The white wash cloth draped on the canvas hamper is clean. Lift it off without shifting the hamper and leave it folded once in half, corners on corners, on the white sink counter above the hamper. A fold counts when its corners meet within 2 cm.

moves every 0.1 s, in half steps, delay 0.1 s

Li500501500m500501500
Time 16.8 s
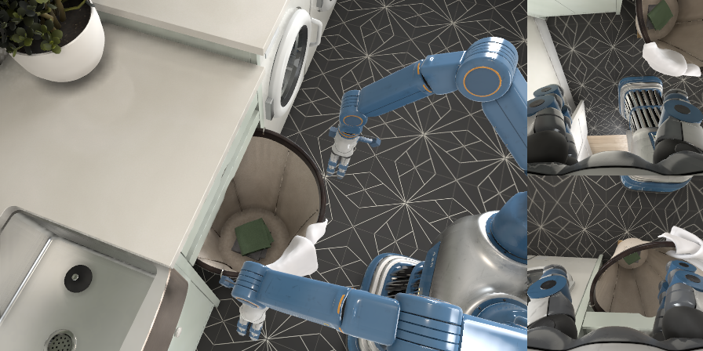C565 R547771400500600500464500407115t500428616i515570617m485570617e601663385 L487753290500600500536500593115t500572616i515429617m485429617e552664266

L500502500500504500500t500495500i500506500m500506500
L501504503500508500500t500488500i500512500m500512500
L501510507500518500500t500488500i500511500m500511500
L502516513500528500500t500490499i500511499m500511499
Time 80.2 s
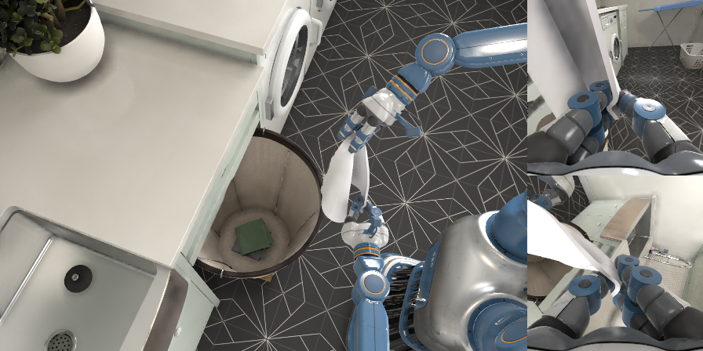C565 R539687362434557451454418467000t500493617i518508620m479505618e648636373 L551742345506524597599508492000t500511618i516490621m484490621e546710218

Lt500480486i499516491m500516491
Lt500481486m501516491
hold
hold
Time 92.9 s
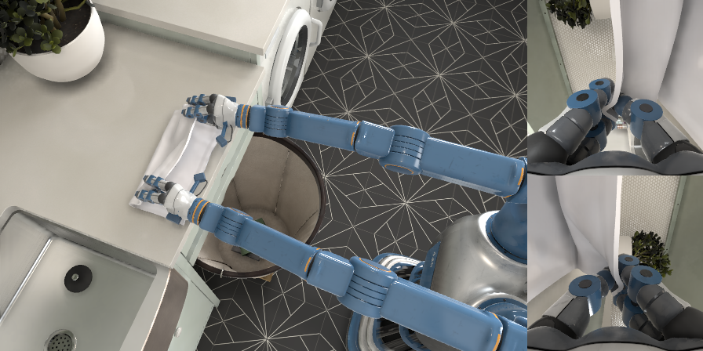C565 R446720405402500518500400500000t500494617i518508620m479505618e571710367 L424720349409500542500600500000t500504614i519491620m478494618e542708291

R514520491499500486500e502452492 L516520488495500488500
R518526487498500483500 L521526486493500483500
R522526485495500479500 L525526487491500479500
R524524486495500475500 L528522486489500478500
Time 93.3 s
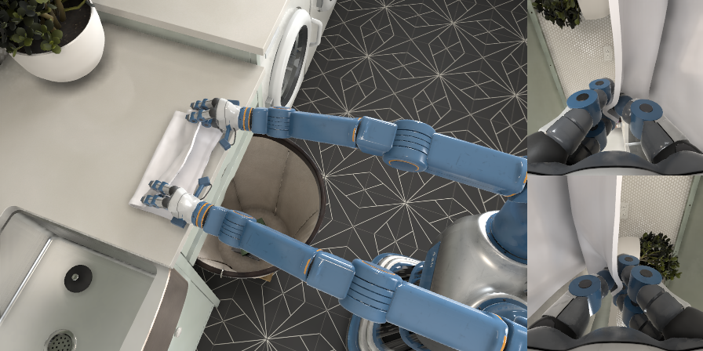C565 R448724403402509518491400502000t500494617i518508620m479505618e571701365 L427725347410510542509600496000t500504614i519491620m478494618e541699287

R528518486495498472500 L532518483488502475500
R528516486494498469500 L532514483487502473500
R525512488495500475500 L525510487489500478500t500486489i496517490m507513492
R517504493498500483500 L518506492492500485500
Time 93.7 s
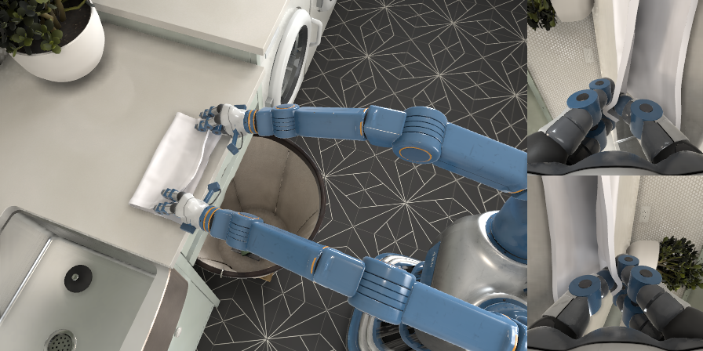C565 R454729400406530516471405506000t500493617i518508619m479504618e574689366 L434729344414530541527595487000t500504614i519491620m478494618e544686286

R510500494 L510502494496500491500
hold
Lt500485490
hold
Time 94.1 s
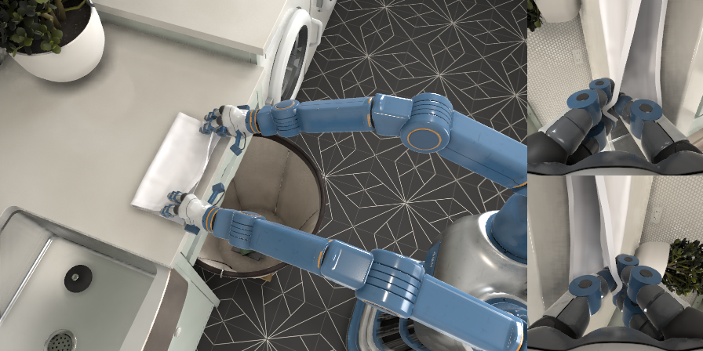C565 R456730399409537516464407507000t500493617i518508619m479504618e577686370 L436730342416537540534593484000t500504614i519491620m478495618e546682287

hold
Lt500486489
hold
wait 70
L506500497
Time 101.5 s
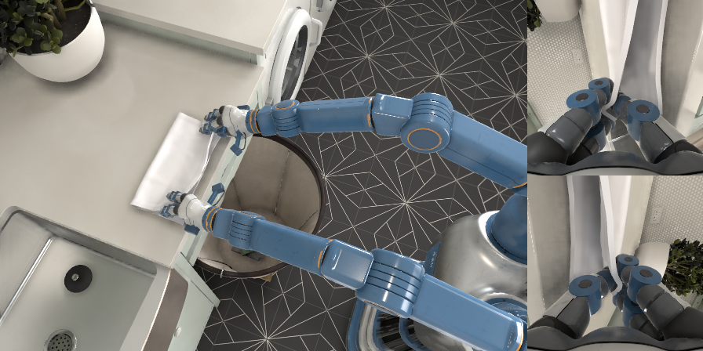C565 R456730399409537516463407507000t500493617i518508619m479504618e577686370 L436730342416537540534593484000t500503615i519490620m478494618e546682287

R503498499 L512498495
R505498498 L513498493
R505498498 L512498495
L508500498
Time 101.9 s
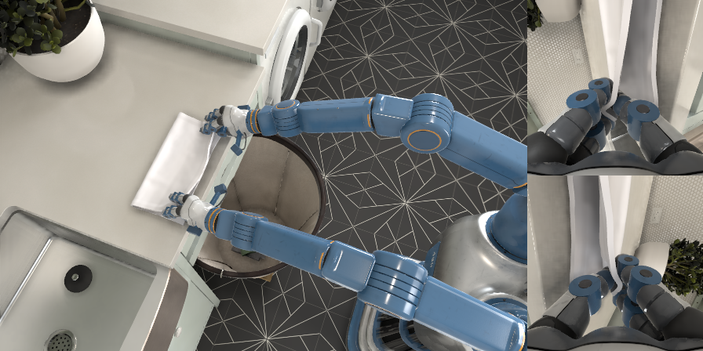C565 R456730399408537516464407506000t500493617i518508619m479504618e577685369 L438730342416537540534593484000t500503615i519490620m478494618e547680286

hold
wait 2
L501498498
hold
R503500499
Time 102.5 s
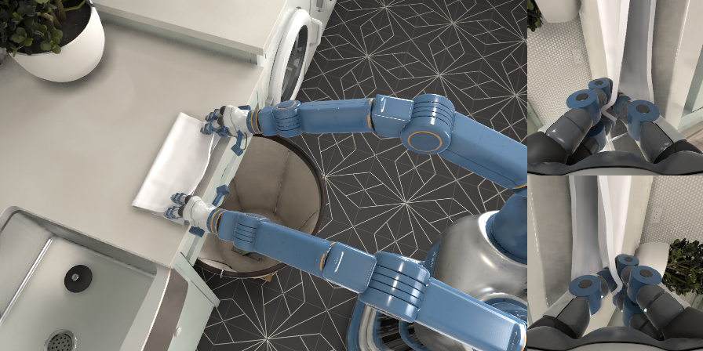C565 R457730398408537516463407507000t500493617i518508619m479504618e577685368 L439730341416537540534593484000t500503615i519490620m478494618e547679285

hold
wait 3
Rt500515488i497487492m505490494 Lt500489491i496516492m507511494
R500498500t500503496i497496496m505500498 Lt500500497i496506495m507502497
Rt500491499i497507498m505511500 Lt500513500i496495497m507491499
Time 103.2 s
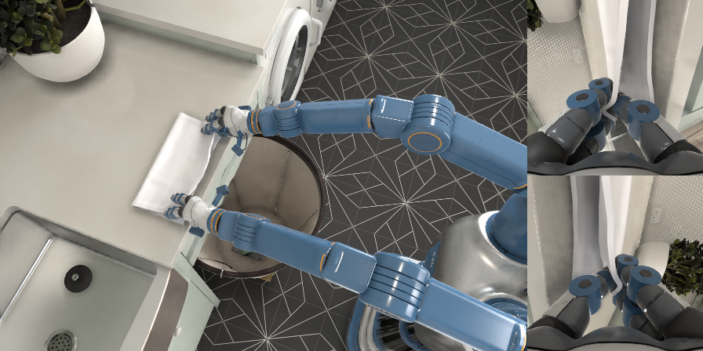C565 R457730398408537516463407507000t500493617i518507619m479504618e577685368 L439730341416537540534593484000t500504615i519490620m478494618e547679285

Rt500486500i497511498m506514501 Lt500517501i496490498m507487500
Rt500485501i496512499m506516501 Lt500518502i495489497m507485501
Rt500489500i498513500m503514501 Lt500513501i497490499m504486500
Rt500495500i499506500m501506500 Lt500505501i499495500m501494500
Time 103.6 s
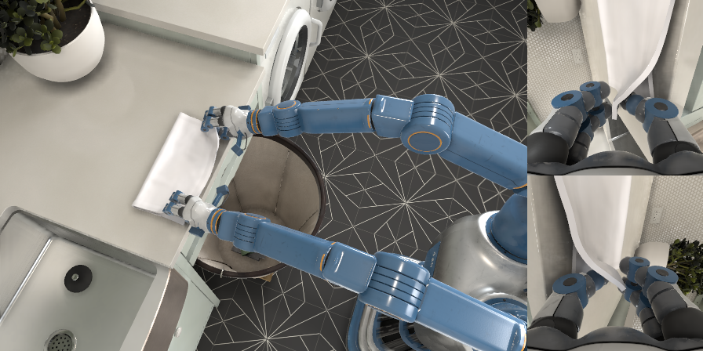C565 R457730398408537516464407506012t500481616i515516617m485516618e577685368 L439730341416537540534593484012t500519615i515484617m485484618e547679285

Ri500502500 L500500500m500498500
L500500500
R502500501 L500498500i501500500
L500496500
R501498503 L499494497
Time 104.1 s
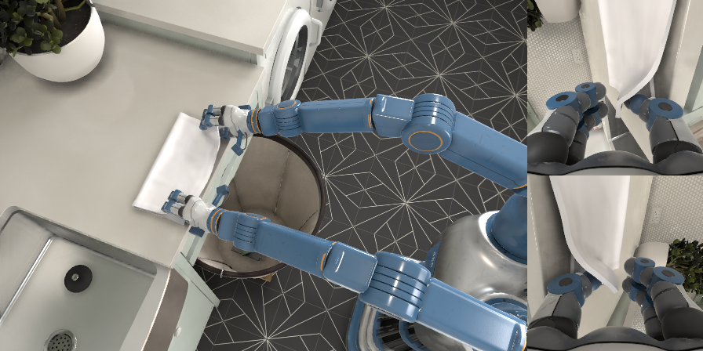C565 R457729398408537516463407506018t500479616i515520617m485520618e577684368 L439729341416538540534593484019t500522616i515480617m485480617e547679285

R501496503 L499494497t500499500
R501494503
R500494500 L500494500
R502494501t500501500 L501494498
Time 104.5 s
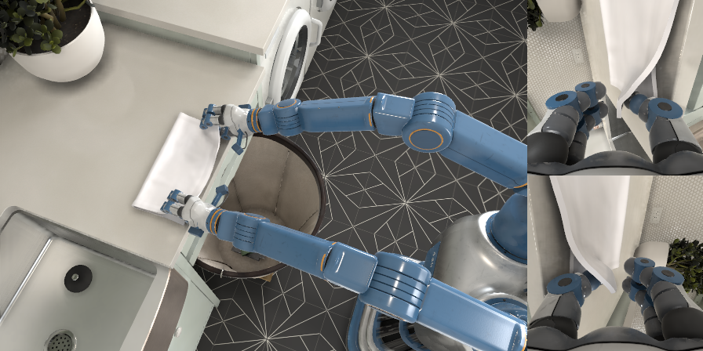C565 R457729399409537516463407507019t500478616i515520617m485520618e577684369 L439729341416538540534593484019t500521616i515480617m485480617e547678285

R503494504 L500494496
R505494507 L499496490
R508496515 L496496482
R514498528 L493498471
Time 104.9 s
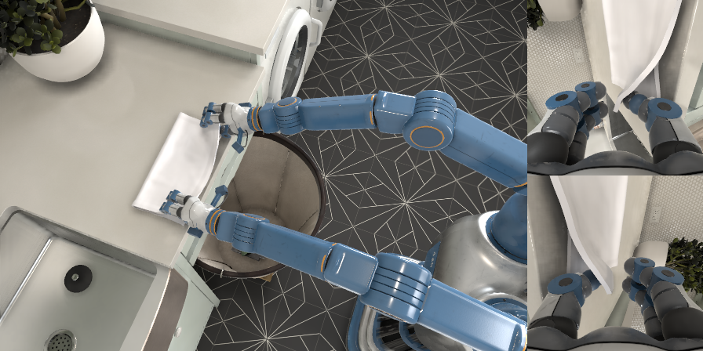C565 R457728400409537516463407507019t500479616i515520617m485520618e578684370 L439728340416537540534593484018t500521616i515480617m485480617e547678284

R518498535e516498534 L490498463
R519498536 L490498460
R527498530500498500500 L499498461
R536496513500494500500 L513496464500504500500
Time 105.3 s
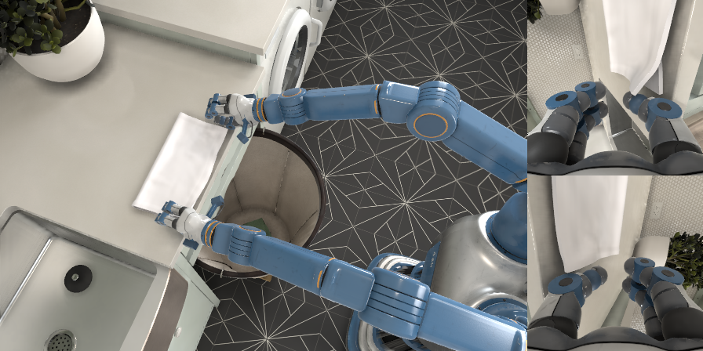C565 R461728407409537516464407507018t500479616i515520617m485520618e581683376 L436728332416537540534593484018t500521616i515480617m485480617e545678278

R551490494500492500500 L535492469500508500500
R567488477500488500500 L556488476500512500500
R577486467500486500500 L568486480500516500500
R579488463501484498500 L571486482500516500500e519470419
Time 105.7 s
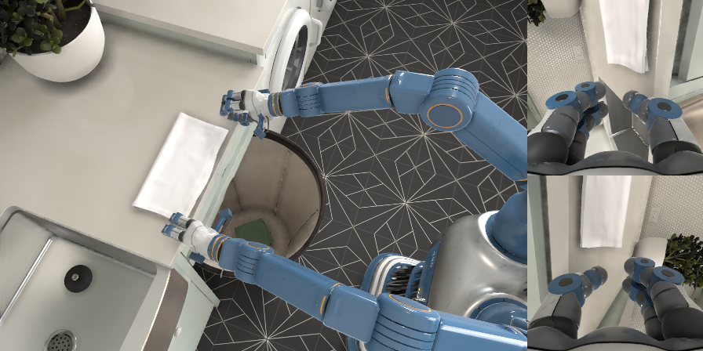C565 R471726406408537510463407504018t500479616i515520617m485520618e586672375 L443726325418538544533593482018t500521616i515480617m485480617e547671265

R568490466501486498500 L562488486500514500500e518478433
R551492473498490499500 L547490489500512500500e516484454
R529496484498492499500 L528494495
R513498493 L511498497
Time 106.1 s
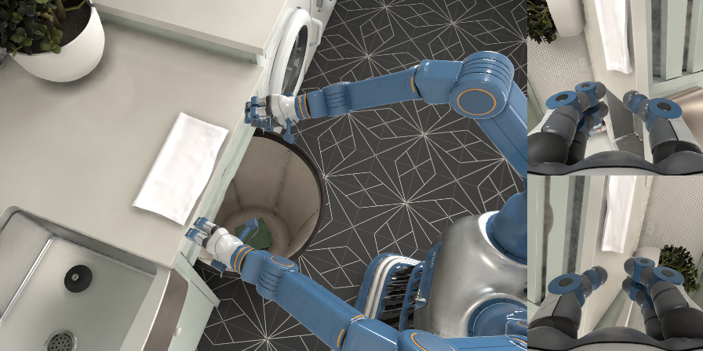C565 R486724400407537502463407501018t500479616i515520617m485520618e596660374 L457724322423537552530593478018t500521616i515480617m485480617e551666251

R503500499 L501500498501502498500
hold
L500500500500500500500
R498500499497502501500t500505500i500495500m500494500 L498500504503498499500t500494500i500504500m500505500
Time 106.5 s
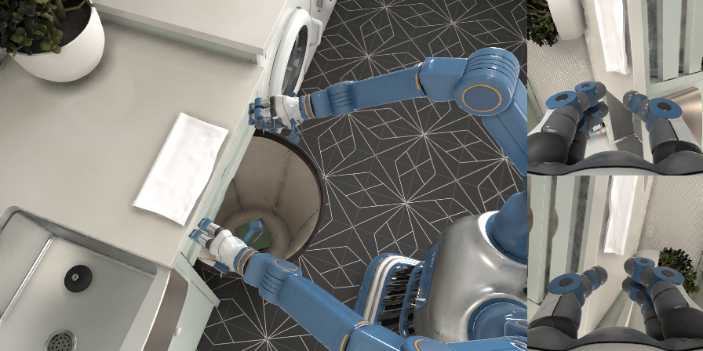C565 R488724399407538500462407500018t500479616i515520617m485520618e597659375 L458724321424538554531593478018t500521616i515480617m485480617e551665249

R494500499490506501500 L496500507510496494500
R484500496478510504500t500505500i500495500m500494499 L492500511522490489500t500494500i500505500m500505500
R474500493462518507500t500505500i500493502m500493502 L486500517535484482500t500494499i500505500m500507502
R467502494452522508500t500505500i500493503m500493502 L481502526542482477500t500494499i500506502m500507502
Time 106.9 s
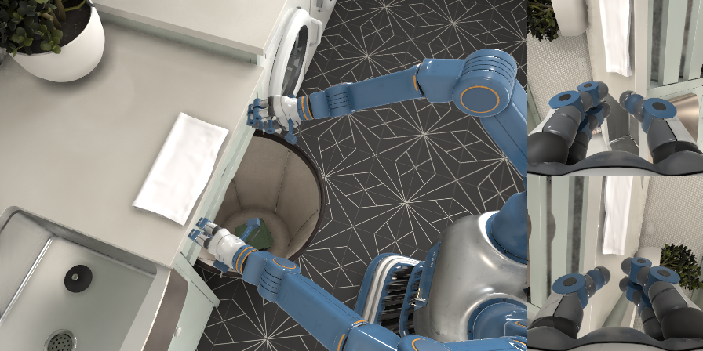C565 R486724398407536500464407510010t500483616i515516618m485516618e596660375 L457724323424536554536593488010t500516616i515483617m485484618e550667250

R464502492447524510500t500505499i500492500m500492500 L477502526547480476500t500494500i500506503m500508501
R462500491444526511500t500506500i500492499e481526506 L478502529550478475500t500495500i500508501m500508499
R462502491444526511500t500502499i500496499m500496499 L479502530548478474500
R463502493445526509500t500506496i500494497m500494497 L479500530548478474500t500498499i500505499m500503499
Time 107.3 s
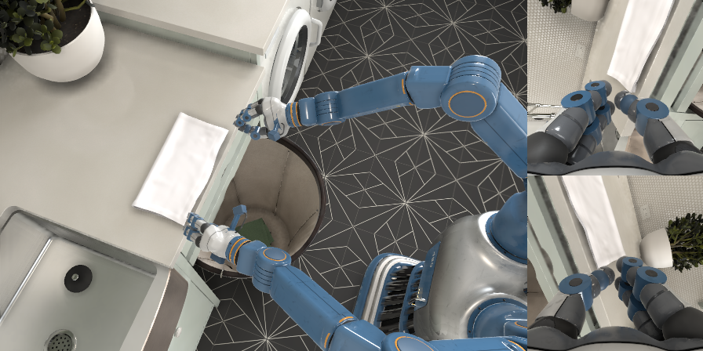C565 R478724397405530505476417551000t500489616i515509620m485509620e592665376 L452724329422532554551582526000t500510616i515488621m485490621e545674251

R464502492445526509500t500511492i500489494m500489494 L478500529550478475500t500493496i500507497m500506497
R462500491444526511500t500513490i500486492m500485491 L478502529550478475500t500489492i500511494m500510495
R462502491444526511500t500510493i500490494m500490494 L479502527550478475500t500486489i500513492m500513492
R464502492445526509500t500505497i500495497m501497498e468524462 L479502530550478475500t500495497i500505497m500506497
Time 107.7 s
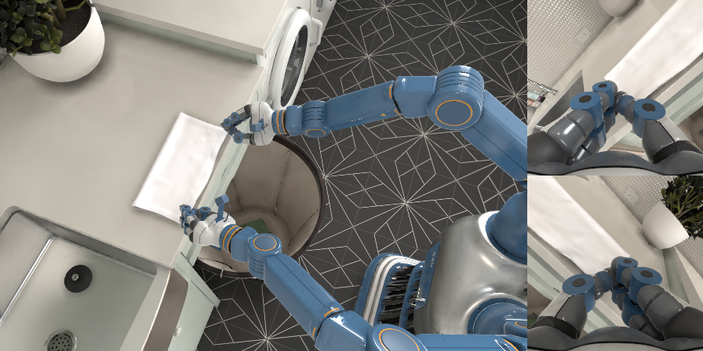C565 R469725395404526512496447584000t500494613i515504618m484502617e586671374 L447725336419528552558553562000t500506614i516494619m485495618e541682255

R464502492447524510500t500500502i499501500m502503501e463522439 L479502530548478474500t500504503i499498501m501498501
R465502490451522510500t500499502m501504502e461526433 L479502525545480476500t500502502i498499501m501500500
R470504493459520508500i499501500e467528439 L484506521537484482500t500502501m501500500
R480508496472514505500e476526455 L487512516525488487500t500501501
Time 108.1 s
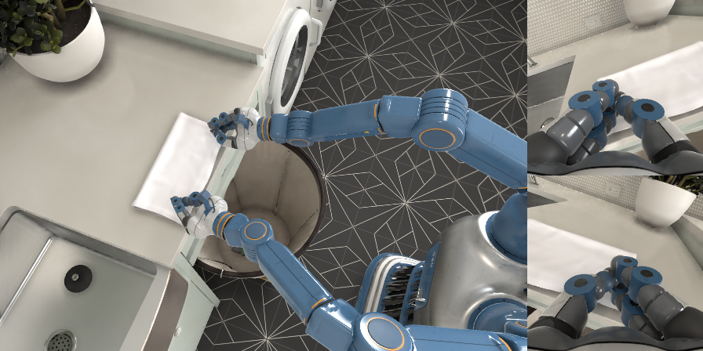C565 R460726393405526518515485598000t500494614i517505618m483502617e578677364 L442726342416526548553515584000t500505614i517495618m483495618e538691261

R488512498485508503500i499499500e485522474 L491514509513494493500t500503501i498499500m501499500
R496512500495504502500 L497514505505498498500
R497510501 L499510502t500502501
R500506500 L500504500
